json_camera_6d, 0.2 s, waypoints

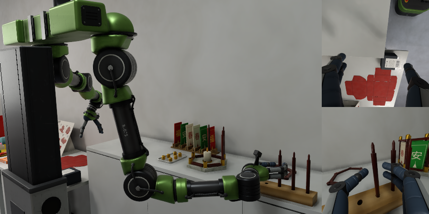R 437 222 1134, 87 -11 49, 49 10 -86, 31, tips 0 -24 145, 12 24 147, -12 24 147. L -447 169 1951, 3 99 14, -71 12 -70, 126, tips 0 75 145, 12 -74 147, -12 -74 147. Base. Camera 509, -3 -99 -14
{"right": {"position": [0.437, 0.222, 1.134], "rotation": [-0.042, -0.989, -0.141, 0.495, 0.102, -0.863], "gripper": 0.031, "thumb": [0.000, -0.024, 0.145], "index": [0.012, 0.024, 0.147], "middle": [-0.012, 0.024, 0.147]}, "left": {"position": [-0.447, 0.169, 1.951], "rotation": [0.705, 0.073, -0.705, -0.708, 0.120, -0.696], "gripper": 0.126, "thumb": [0.000, 0.075, 0.145], "index": [0.012, -0.074, 0.147], "middle": [-0.012, -0.074, 0.147]}, "base": [0.000, 0.000, 0.000]}

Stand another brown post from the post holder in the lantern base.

{"right": {"position": [0.441, 0.221, 1.136], "rotation": [-0.040, -0.989, -0.141, 0.495, 0.103, -0.863], "gripper": 0.032, "thumb": [0.000, -0.025, 0.145], "index": [0.012, 0.024, 0.147], "middle": [-0.012, 0.024, 0.147]}, "left": {"position": [-0.447, 0.169, 1.951], "rotation": [0.706, 0.072, -0.705, -0.708, 0.120, -0.696], "gripper": 0.126, "thumb": [0.000, 0.075, 0.145], "index": [0.012, -0.074, 0.147], "middle": [-0.012, -0.074, 0.147]}, "base": [0.000, 0.000, 0.000]}
